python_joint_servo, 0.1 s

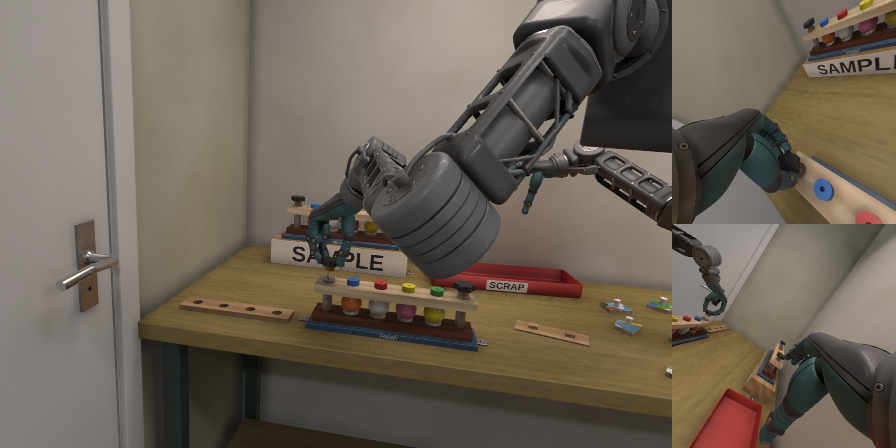R joints -29 2 30 139 72 -74 -54, 355 -261 1097, 38 32 -87, 67 55 50, 96, tips 15 -12 123, 21 106 124, 4 106 125, -13 107 122. L joints 0 49 -26 126 13 -75 51, 443 266 999, -2 4 -100, -99 -12 1, 30, tips 15 -23 124, 24 -68 125, 6 -67 125, -10 -43 56. Torso joints 527. Base. Camera -194 872 1263, 70 -68 -22, -68 -73 6
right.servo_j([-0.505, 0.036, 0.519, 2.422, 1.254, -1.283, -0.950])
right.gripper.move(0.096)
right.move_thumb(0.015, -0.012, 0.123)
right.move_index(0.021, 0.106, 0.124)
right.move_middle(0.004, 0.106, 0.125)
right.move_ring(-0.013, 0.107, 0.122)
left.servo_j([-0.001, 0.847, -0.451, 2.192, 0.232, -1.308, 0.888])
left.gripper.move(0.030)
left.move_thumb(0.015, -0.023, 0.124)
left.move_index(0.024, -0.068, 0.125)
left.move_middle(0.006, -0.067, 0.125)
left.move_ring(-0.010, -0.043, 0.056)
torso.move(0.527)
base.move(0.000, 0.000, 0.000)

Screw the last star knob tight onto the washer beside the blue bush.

left.servo_j([0.013, 0.837, -0.475, 2.191, 0.185, -1.334, 0.883])
left.gripper.move(0.015)
left.move_thumb(0.018, -0.050, 0.116)
left.move_index(0.022, -0.054, 0.121)
left.move_middle(0.006, -0.055, 0.121)
left.move_ring(-0.010, -0.042, 0.056)
